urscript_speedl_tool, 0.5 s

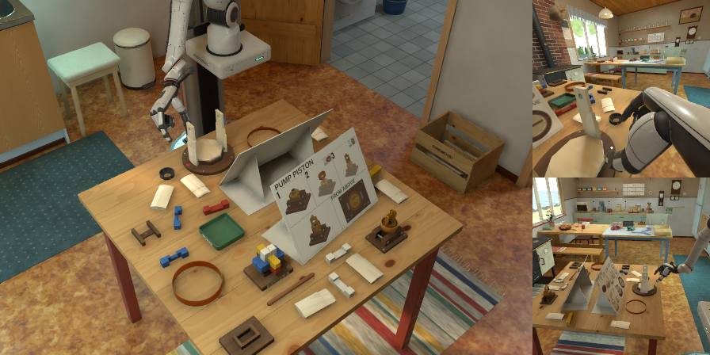R -347 1367 1748, 39 76 -52, -66 -16 -73, 49, tips 21 18 177, 21 115 178, 9 61 105, -14 57 93, -30 56 84. Base. Camera 1464, 0 68 74, 100 0 0

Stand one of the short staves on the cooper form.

speedl(in_tool([-0.046, -0.046, 0.063, 0.02, 0.13, 0.42]), a=5)
rq_move(163)
set_thumb([0.000, 0.000, 0.000])
set_index([0.000, 0.000, 0.000])
set_middle([0.000, 0.000, 0.000])
set_ring([0.000, 0.000, 0.000])
set_little([0.000, 0.000, 0.000])
set_base([0.000, 0.000, 0.000])
